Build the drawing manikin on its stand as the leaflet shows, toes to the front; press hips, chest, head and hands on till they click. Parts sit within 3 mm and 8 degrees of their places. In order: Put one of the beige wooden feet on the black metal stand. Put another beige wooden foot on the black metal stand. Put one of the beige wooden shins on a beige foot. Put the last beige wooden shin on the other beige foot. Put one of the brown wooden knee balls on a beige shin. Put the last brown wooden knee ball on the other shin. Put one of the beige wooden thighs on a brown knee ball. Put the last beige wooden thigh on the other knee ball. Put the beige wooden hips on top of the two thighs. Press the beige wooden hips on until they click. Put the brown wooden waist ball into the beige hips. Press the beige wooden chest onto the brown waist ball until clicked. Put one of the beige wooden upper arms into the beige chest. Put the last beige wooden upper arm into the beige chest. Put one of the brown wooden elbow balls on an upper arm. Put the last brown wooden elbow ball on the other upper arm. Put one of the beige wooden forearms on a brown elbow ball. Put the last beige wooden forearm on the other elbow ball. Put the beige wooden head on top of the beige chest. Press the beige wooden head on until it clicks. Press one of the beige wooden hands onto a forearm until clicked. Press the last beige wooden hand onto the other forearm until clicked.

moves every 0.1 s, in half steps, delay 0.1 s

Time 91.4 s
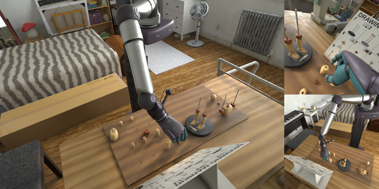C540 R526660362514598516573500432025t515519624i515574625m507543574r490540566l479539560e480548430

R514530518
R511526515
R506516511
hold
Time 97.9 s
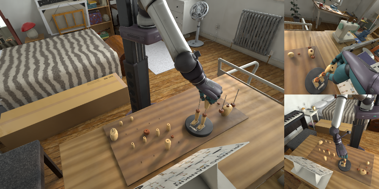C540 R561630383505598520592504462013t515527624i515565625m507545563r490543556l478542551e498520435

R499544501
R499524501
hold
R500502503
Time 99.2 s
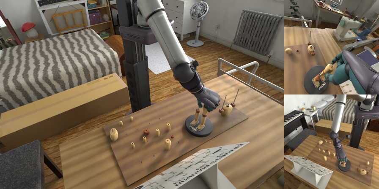C540 R560636381507598520592502461024t515520624i515574625m507544566r490543558l478541553e496525433

R425498443498522496500m499500506r500499503l501498505e469512499
R402516444499534499500m499500504r500497504l500499504e460516499
R390526446500540500500m500500503
R383534448500544500500m500500502r500499503l500500502
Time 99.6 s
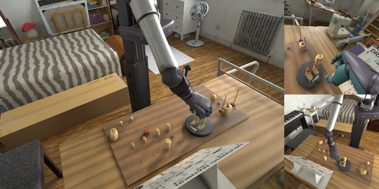C540 R546638371511598517585500447026t515519624i515575626m506543573r490540563l478539558e489528433

R381536449500544500500r500500502
R380538451500546500500r500500502l501500501
R382536452500546500500
R383538453500546500500
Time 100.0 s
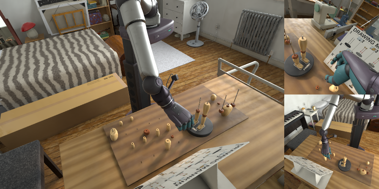C540 R526644362515598515568500427026t515518624i515575626m506544574r490540566l479539559e480533433

R386540456499544501500
R405544465499538501500
R429544474497530500500
R463542488499520499500
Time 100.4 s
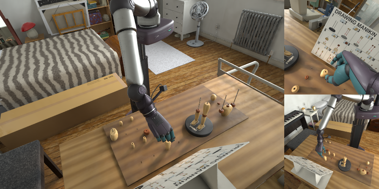C540 R510652355518598511550500413026t515518624i515575626m506544574r490540566l479539559e474539433

R489534498
R503520506
hold
R502502504499500501500
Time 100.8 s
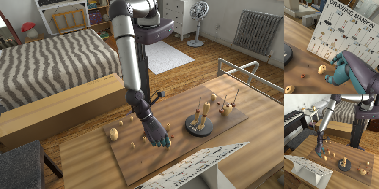C540 R509656354519598509545500411026t515518624i515575626m506544574r490540566l479539559e473543433

hold
hold
hold
R506508505
R513520509
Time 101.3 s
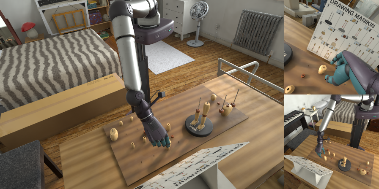C540 R509657354519598509545500411026t515518624i515575626m506544574r490540566l479539559e473543433

R519532512
R522538515
R520536513
R518528510
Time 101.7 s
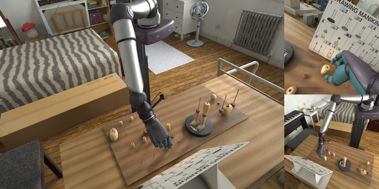C540 R512663356519598509545500411026t515518624i515575626m506544574r490540566l479539559e473548432

R512518508
hold
hold
hold
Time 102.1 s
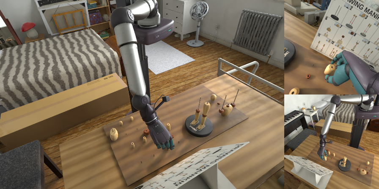C540 R513665357519598509546500411026t515518624i515575626m506544574r490540566l479539559e474550432

hold
Rt500505500i500494500
hold
Rt500505500i500494500
Rt500504500i500494500
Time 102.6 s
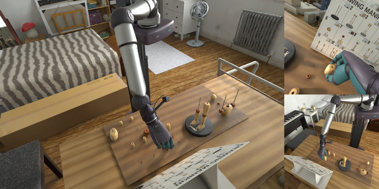C540 R513665357519598509546500411018t515523624i515570626m506544574r490540566l479539559e474550432

Rt500504500i500494500
Rt500504500i500494500
Rt500502499i500497499
Rt501506499i501493498m500500499r500501499l500500499
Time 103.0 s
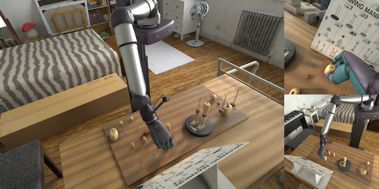C540 R513665357519598509546500411015t515525625i515566626m506544574r490540566l479539559e474550432

Rt501511497i502489496m500500497r500500497l500500497
Rt501512497i502489497
Rt501513497i501489497m500500497r500500497l501500497
Rm500500497r500500497
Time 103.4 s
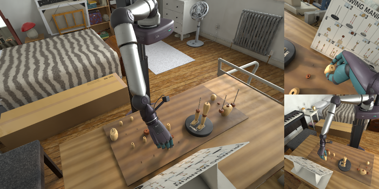C540 R513665357519598509546500411013t515526624i516565625m506544571r490540563l479539556e474550432

Rm500500497r500500497l501501498
Rm500500497r500500497l500500498
hold
Rm500500497r500501497l500500498
R500494503
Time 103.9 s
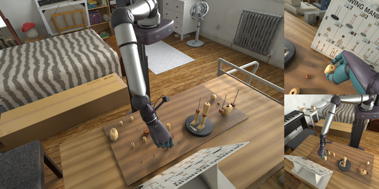C540 R513665357519598509546500411013t515526624i515565625m506544567r491540559l479540554e474550432

R500478503m500500497l500501498
R502458504
R511438512496504507500t500512497m500501498r499501499l500501499
R524424521494510516500
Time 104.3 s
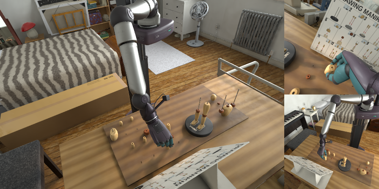C540 R514662357519598509545500411013t515526624i515565625m506544564r491541557l479541552e474544433

R541418535491518524500
R556418545490524529500i502488497r500502499l500501500
R568418556490528529500
R574418564491532527500e636378526
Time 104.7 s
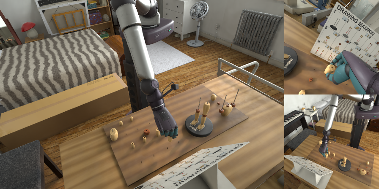C540 R520649362506600503536500407014t515526624i515565625m506545563r490542556l478542551e484525435

R577414567494536522500e653382539
R577412570497538516500e661390554
R576410569499538504500
R576412569501538493500
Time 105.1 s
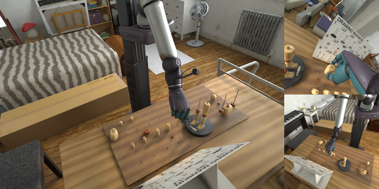C540 R533635372495600499516500401014t515526624i515565625m506545563r490543556l478542551e507506443

R571414564502538483500
R567420563500536476500
R560428559500532470500
R555438555498530469500
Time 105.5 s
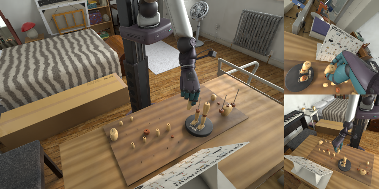C540 R545621383505600499495499400014t515526624i515565625m506545563r490543556l478542551e515494454

R549454550497526473500
R543472542498522479500
R528498528499514489500
R515514513500508494500
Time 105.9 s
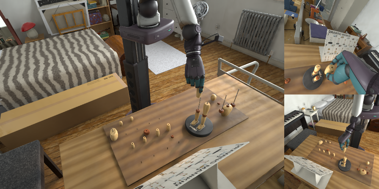C540 R553613390519598496480500402014t515526624i515565625m506545563r490543556l478542551e515490459

R505518507
hold
hold
hold
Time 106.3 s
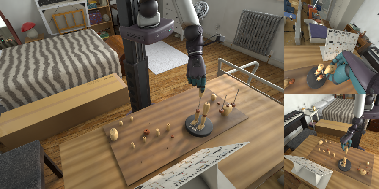C540 R555616391520598495478500402014t515526624i515565625m506545563r490543556l478542551e516492457

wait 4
R497500500
R496500499
hold
hold
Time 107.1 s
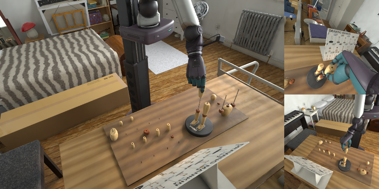C540 R555616391520598495478500402014t515526624i515565625m506545563r490543556l478542551e516492457

hold
hold
R499500501503500500500t502512497
R500502500506500500500
R501504499506500500500
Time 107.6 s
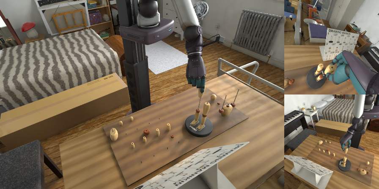C540 R554616391520598496478501403013t515526624i515565625m506545563r490543556l478542551e516492457

R500508500
R501508501
R499508501
R499508501
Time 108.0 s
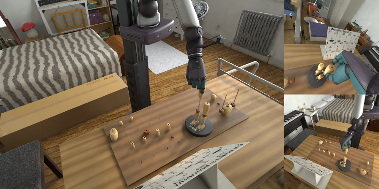C540 R555618391520598498478503403013t515526624i515565625m506545563r490543556l478542551e516493456

R499508501
R499506501
hold
hold
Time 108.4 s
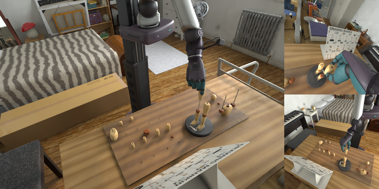C540 R555619391520598498478503403013t516526624i515565625m506545563r490543556l478542551e516494455

hold
R499512501
R500526503501500499500
R500546503
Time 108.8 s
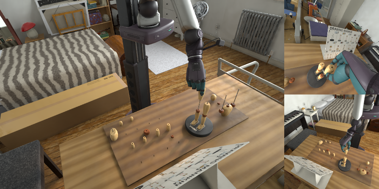C540 R555621391520598499478503403013t516526624i515565625m506545563r490543556l478542551e517495454

R499558501
R497568503e491554451
R499568501e489556452
R499558501
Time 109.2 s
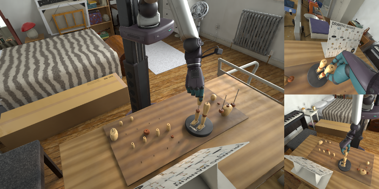C540 R555631391521598499478504403013t516526624i515565625m506545563r490543556l478542551e516503446

R499544501
R499526501t500511498
hold
hold
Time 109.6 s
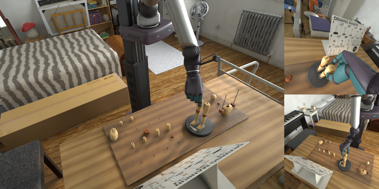C540 R555637391521598499478504403014t515526624i515565625m506545563r490543556l478542551e515508443

hold
hold
Rt500506499i501494499
R499500501t501500500i500499500
Rt500498500i500502500
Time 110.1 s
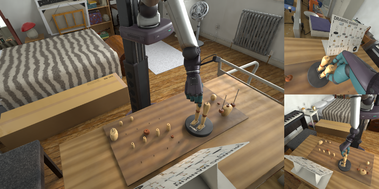C540 R555637391521598499478504403015t515525625i515565626m506545563r490543556l478542551e515508443

R494500503t500496500i500504500
R479490508496500502500t500490500i500511500m500500502r500499502l500499501
R457482512493502502500t500488500i500514500m500499507r500497503l501498505
R424484512493510502500t500492500m500498508r500498506l500499503
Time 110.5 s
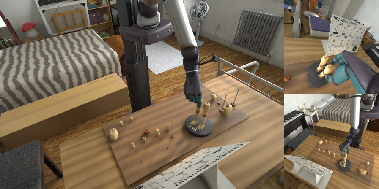C540 R552636392520598497478502403029t515516625i515576626m506544565r490541558l478541553e513507443

R397494509494522500500t500497500i500504500m500499507r500499504l501498503
R380510504499532499500m500500505l501498503
R371520502499540499500r500500502e441510490
R367526501500544500500r500500502l500500502e443516489
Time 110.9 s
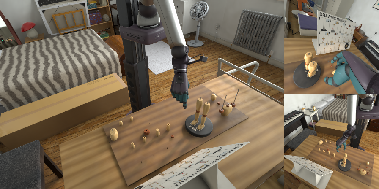C540 R534637392520598492463500407034t515513625i515580626m506543573r490540562l479538557e504506443

R367530501500546500500r500500502l500500502
R368530499500546500500r500500502
R368530499499546499500r500500502l500500501
R368530499499546499500r500500502l500501501
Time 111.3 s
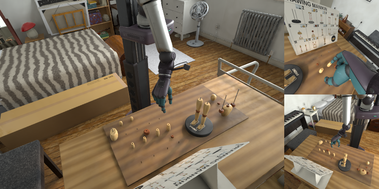C540 R512642391517598487440500420034t515513625i515580626m506543574r490540565l479538559e495509441

R368530499499546499500
R367530498499546499500e447528493
R368530499500546500500e449530494
R367530498499546501500e452530494
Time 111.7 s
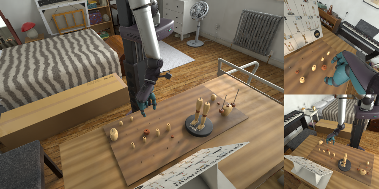C540 R489647390514597482421500439034t515513625i515580626m506543574r490540566l478539560e486514440

R367530501499546501500
R368530499497546500500
R368530499499546499500
R372532498499544499500
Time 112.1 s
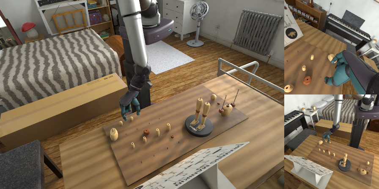C540 R467653389509597478407500462034t515513625i515580626m506543574r490540566l478539560e479519439

R377532496500544500500
R395536494499538501500
R417538490499530501500e470550492
R450538487
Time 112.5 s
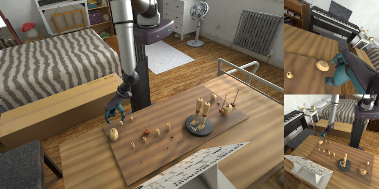C540 R448659387504597476401500484034t515513625i515580626m506543574r490540566l478539560e474527437

R475532486
R495520490
R501510496500502500500
hold
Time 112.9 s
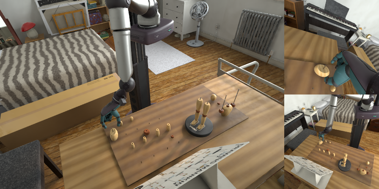C540 R445663385503597476401500487034t515513625i515580626m506543574r490540566l478539560e472532436

hold
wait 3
R501496501
hold
hold
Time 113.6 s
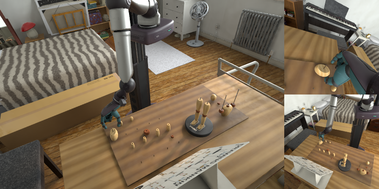C540 R446663385503597476401500488034t515513625i515580626m506543574r490540566l478539560e472532436

hold
R504510496
R505522488499498501500
R506534481
R505538480
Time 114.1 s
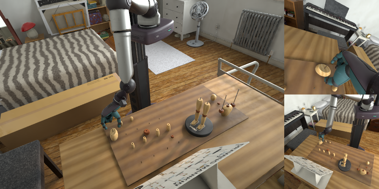C540 R446666384503597476401500487034t515513625i515580626m506543574r490540566l478539560e473535435

R503536481
R502530486
R502518491
R501508496
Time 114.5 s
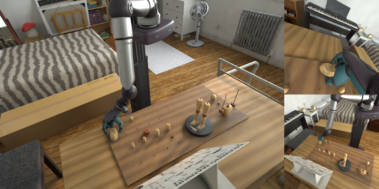C540 R447672380503597476401500487034t515513625i515580626m506543574r490540566l478539560e474541433

hold
hold
hold
Rt500505500i500495500
hold
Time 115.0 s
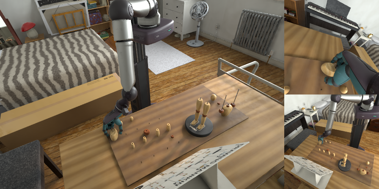C540 R447672380503597476401500487034t515513625i515580626m506543574r490540566l478539560e474542433

Rt500505500i500494500
Rt500505500i500494500
Rt500505500i500493500
Rt500505499i500498499
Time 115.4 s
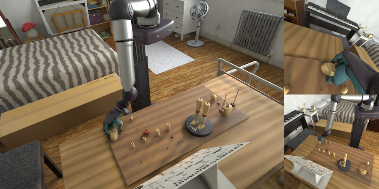C540 R447672380503597476401500487024t515519625i515573626m507543574r490540566l478539560e474542433

Rt500503499i500495499
Rt500508498i501490498m500500499r500500498l501500498
Rt501512498i502485497m500500497r500500497
Rt501514498r500500497l501500497
Ri501486497m500500497r500500497
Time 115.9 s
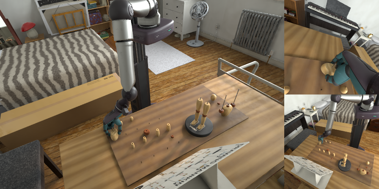C540 R447672380503597476401500487021t515520624i516570626m507543571r490540563l479539557e474542433

Rt501514497m500500497r500500497l500500498
Rm500500497r500500497l500500498
Rm500500497r500500497l500500498
hold
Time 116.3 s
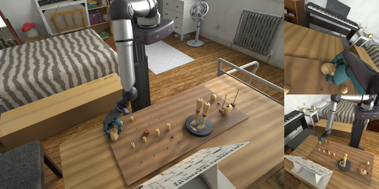C540 R447672380503597476401500487021t515521624i515570626m507544567r490540559l479539554e474542433

Rm500500497r500501497l500501498
hold
R500486503
R500468503m500501498r499501499l500501498
R514444502499498499500
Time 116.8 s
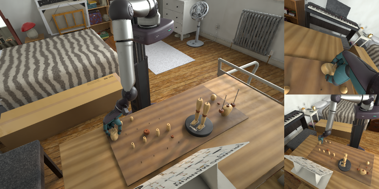C540 R447672380503597476401500487021t515521624i514570626m507544565r490541557l479540553e474540433

R538428505499494499500
R570424506500490500500m500501499r500501499
R598428508500486500500
R618436510501484499500
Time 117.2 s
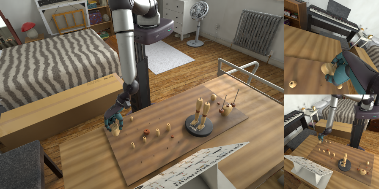C540 R454660380504597476401500483022t515521624i514570626m507545563r490542556l478541551e478529435

R626442509501484499500e551442509
R628444511500484500500e551448509
R628444511500482500500
R629444512500482500500
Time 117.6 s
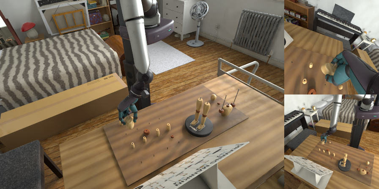C540 R475651382506597476403500474022t515521624i514570626m507545562r490542556l478541551e487519437

R629446512500482500500
R629446512500482500500
R628446511500482500500
R628444511500482500500
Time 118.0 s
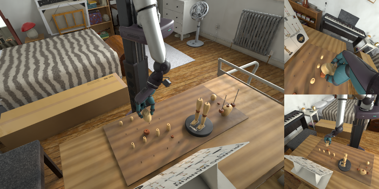C540 R497642383509597477407500464022t515521624i514570626m507545562r490542556l478541551e497512439

R629444512500482500500
R628444511500482500500
R629446509501482499500
R629446509501482499500t500513498r500501500e539480516
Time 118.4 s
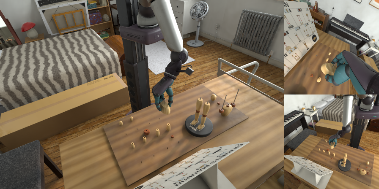C540 R518633385511597478411500455022t515521624i514570626m507545562r490542556l478541551e506507442

R629446509500482500500
R628446511500482500500
R628446511500482500500
R618456510500484500500
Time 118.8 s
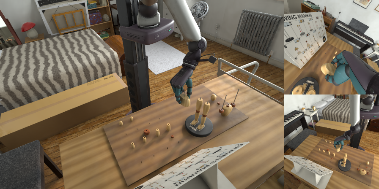C540 R543623387513597480417500445022t514520625i514570626m507545562r490543556l478541551e513504445

R604474510500486500500
R575496506500490500500
R544514505
R517520502
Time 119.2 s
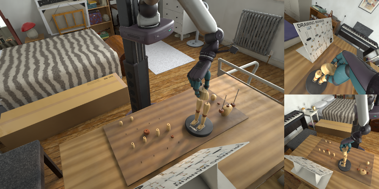C540 R557620388514597481420500440022t514520625i514570626m507545562r490543556l478541551e519505445

R503514503
hold
hold
hold
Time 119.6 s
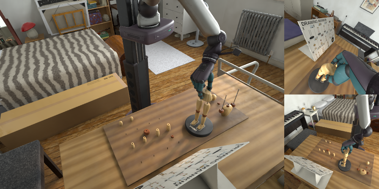C540 R558623388514597481420500439022t514520625i514570626m507545562r490543556l478541551e520507444

hold
hold
R497498500
hold
R497500500
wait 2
